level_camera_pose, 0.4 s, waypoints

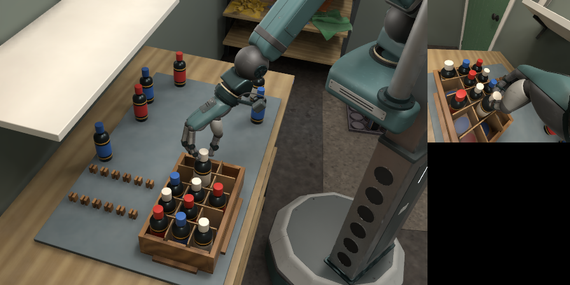R 2 698 701, 3 98 -21, -97 -2 -24, 17, tips 14 30 124, 21 61 125, 4 61 125. Base. Camera 1690, 3 69 73, 100 -4 0
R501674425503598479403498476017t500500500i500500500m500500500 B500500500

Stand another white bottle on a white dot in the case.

R501685426503598479403498475002t502507498i499496499m500497499
